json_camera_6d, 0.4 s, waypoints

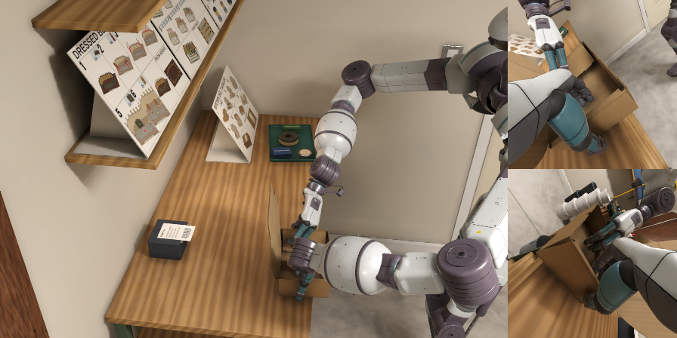R 134 232 1876, -56 71 42, -3 49 -87, 34, tips 22 32 152, 29 91 154, 6 83 154. L 148 362 1731, -13 82 56, -14 54 -83, 84, tips 21 -6 153, 29 -110 155, 5 -110 154. Base. Camera 2149, 0 -82 -57
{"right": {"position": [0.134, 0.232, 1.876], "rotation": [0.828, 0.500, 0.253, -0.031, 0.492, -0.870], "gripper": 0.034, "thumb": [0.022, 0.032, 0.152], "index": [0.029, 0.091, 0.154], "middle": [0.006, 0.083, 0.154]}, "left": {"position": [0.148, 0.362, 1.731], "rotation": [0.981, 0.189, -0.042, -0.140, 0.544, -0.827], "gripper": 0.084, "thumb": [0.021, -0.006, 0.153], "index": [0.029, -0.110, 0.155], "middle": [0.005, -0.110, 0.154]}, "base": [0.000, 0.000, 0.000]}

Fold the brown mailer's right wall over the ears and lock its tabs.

{"right": {"position": [0.129, 0.237, 1.881], "rotation": [0.848, 0.469, 0.246, -0.027, 0.502, -0.865], "gripper": 0.013, "thumb": [0.022, 0.043, 0.150], "index": [0.030, 0.084, 0.153], "middle": [0.006, 0.078, 0.153]}, "left": {"position": [0.148, 0.367, 1.732], "rotation": [0.980, 0.191, -0.047, -0.144, 0.530, -0.836], "gripper": 0.082, "thumb": [0.021, -0.006, 0.153], "index": [0.030, -0.106, 0.155], "middle": [0.005, -0.110, 0.154]}, "base": [0.000, 0.000, 0.001]}
